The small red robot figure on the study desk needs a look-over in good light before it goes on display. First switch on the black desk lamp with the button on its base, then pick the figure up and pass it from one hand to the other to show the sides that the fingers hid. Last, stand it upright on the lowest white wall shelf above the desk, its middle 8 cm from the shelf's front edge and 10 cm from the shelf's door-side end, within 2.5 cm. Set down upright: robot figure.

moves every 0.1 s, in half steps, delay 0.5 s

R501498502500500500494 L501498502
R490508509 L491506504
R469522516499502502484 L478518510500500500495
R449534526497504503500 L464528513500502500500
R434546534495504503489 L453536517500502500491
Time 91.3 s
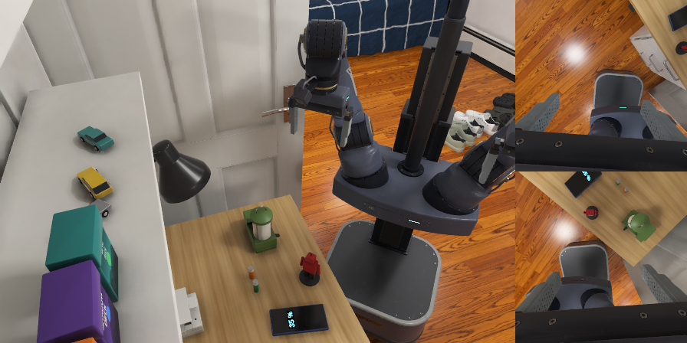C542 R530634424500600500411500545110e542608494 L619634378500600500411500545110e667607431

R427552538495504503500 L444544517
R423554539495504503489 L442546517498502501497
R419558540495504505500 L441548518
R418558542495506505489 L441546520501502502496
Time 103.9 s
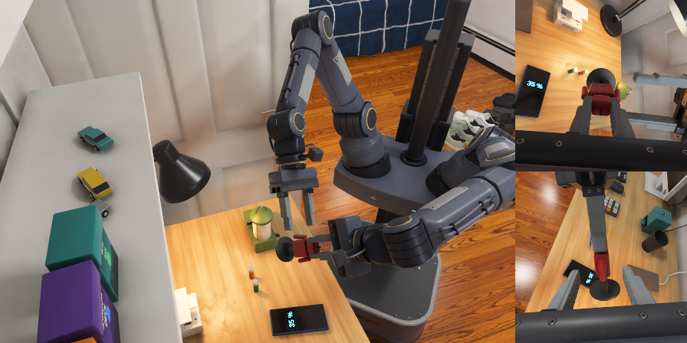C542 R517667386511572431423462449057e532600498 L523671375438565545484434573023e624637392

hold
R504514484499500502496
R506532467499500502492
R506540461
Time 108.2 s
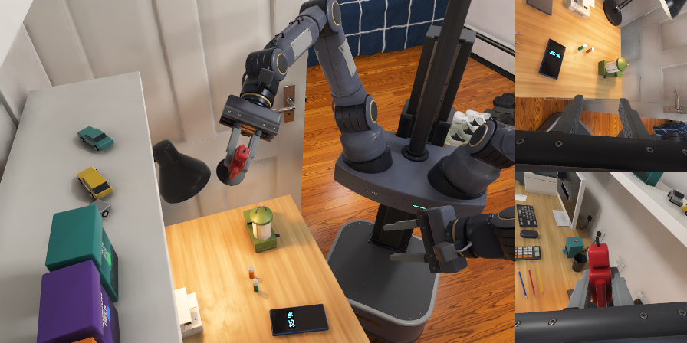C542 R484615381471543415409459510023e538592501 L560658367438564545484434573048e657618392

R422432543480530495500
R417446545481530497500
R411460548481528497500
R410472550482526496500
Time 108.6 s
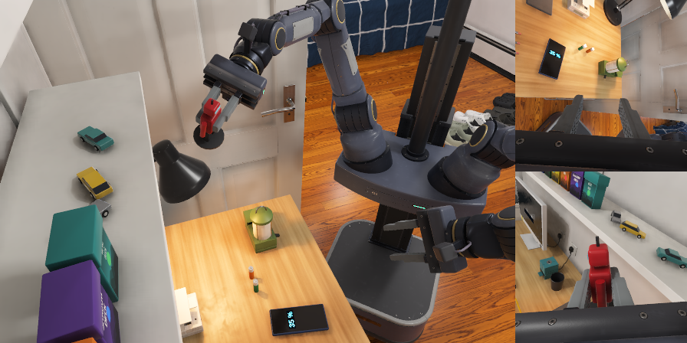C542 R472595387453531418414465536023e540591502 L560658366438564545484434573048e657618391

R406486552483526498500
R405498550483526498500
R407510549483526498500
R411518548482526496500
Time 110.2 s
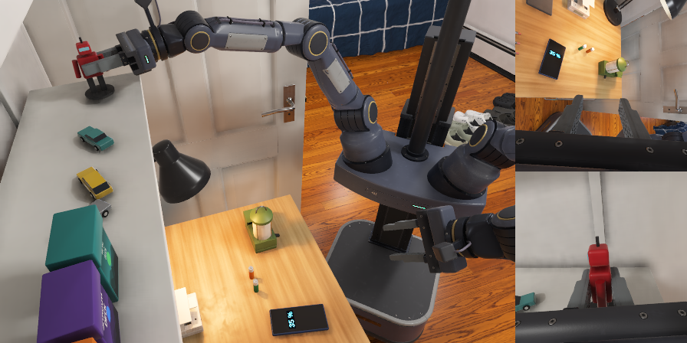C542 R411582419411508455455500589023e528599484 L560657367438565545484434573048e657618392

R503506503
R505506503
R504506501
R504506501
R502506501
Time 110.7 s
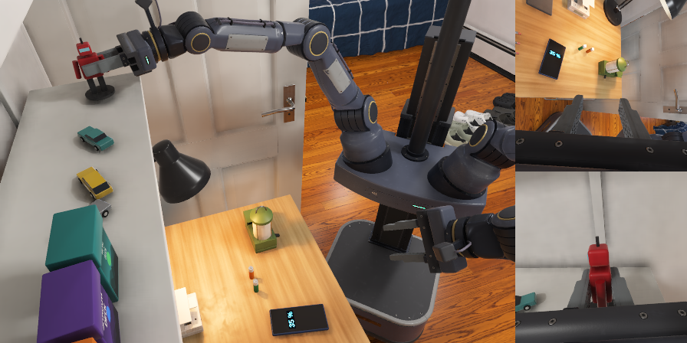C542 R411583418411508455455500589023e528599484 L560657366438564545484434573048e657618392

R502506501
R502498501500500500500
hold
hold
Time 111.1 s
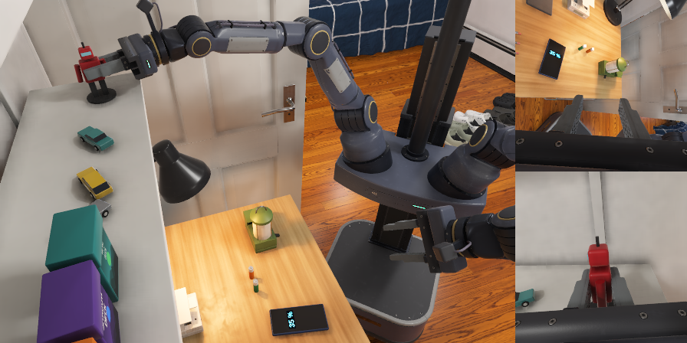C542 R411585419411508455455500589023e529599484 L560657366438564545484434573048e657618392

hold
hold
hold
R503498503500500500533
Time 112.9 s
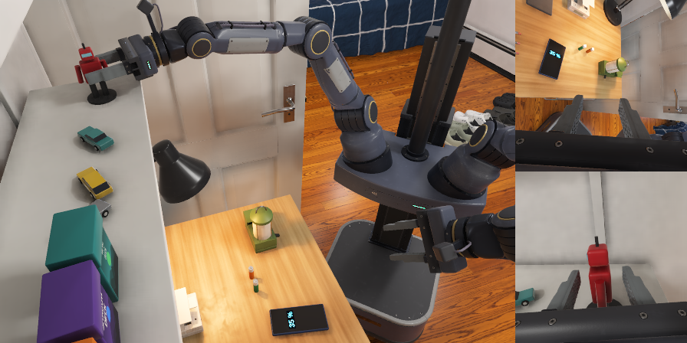C542 R411585419411508455455500589056e529599485 L560657366438564545484434573048e657618392

R567488534
R562490533
R550492526
R539492521
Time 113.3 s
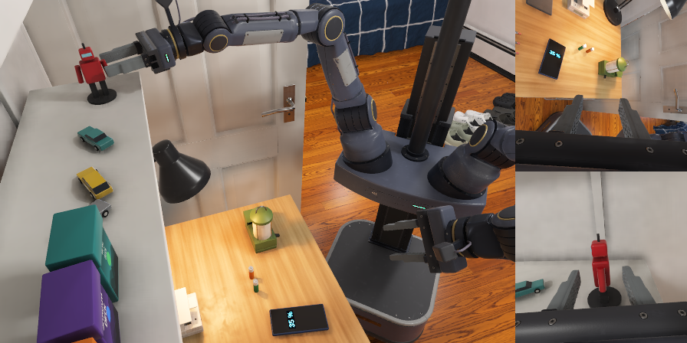C542 R421583424411508455455500589056e537593491 L560657366438564545484434573048e657618391

R524494514
hold
hold
hold
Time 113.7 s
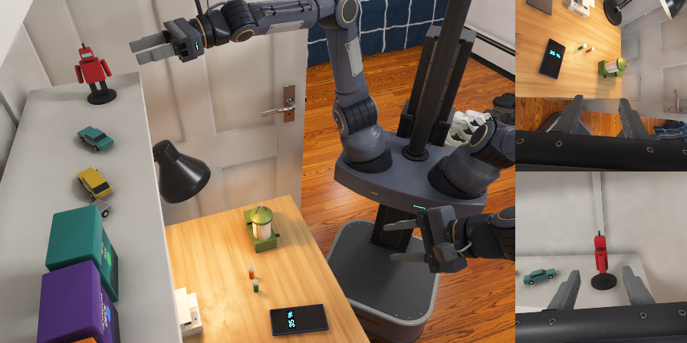C542 R435581431411508455455500589056e548588504 L560657366438564545484434573048e656618391

hold
hold
hold
hold
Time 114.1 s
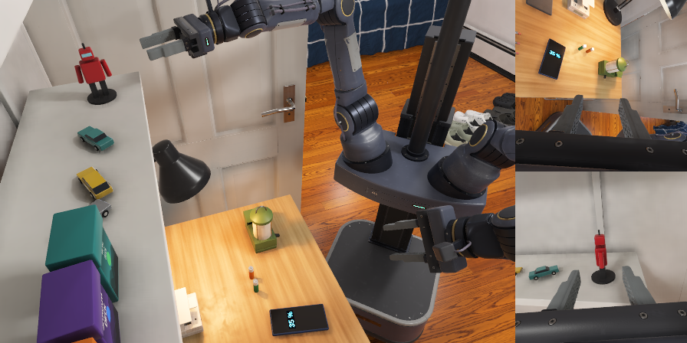C542 R439580433411508455455500589056e547589512 L560657366438564545484434573048e656618391

hold
hold
hold
hold
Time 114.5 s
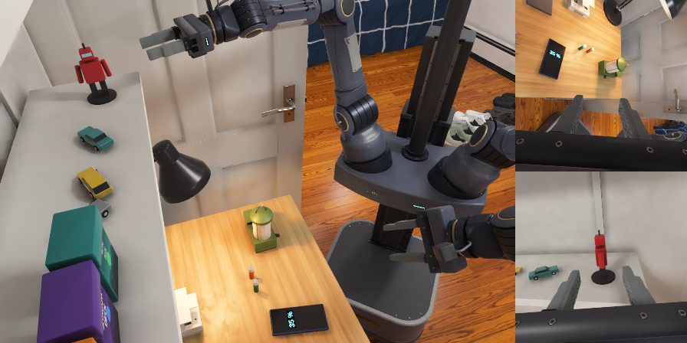C542 R439580433411508455455500589056e547589512 L560657366438564545484434573048e656618391

hold
hold
hold
hold
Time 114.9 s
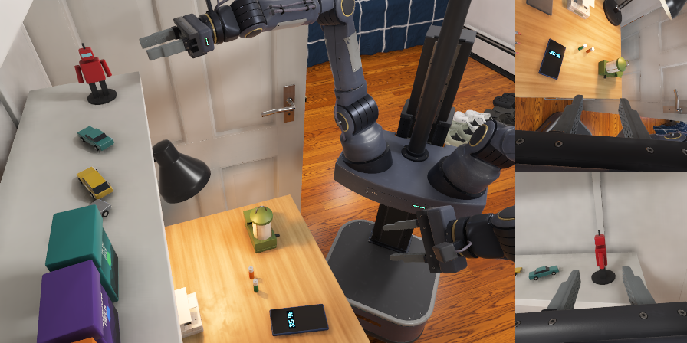C542 R439580432411508455455500589056e547589512 L560657366438564545484434573048e656618391

done
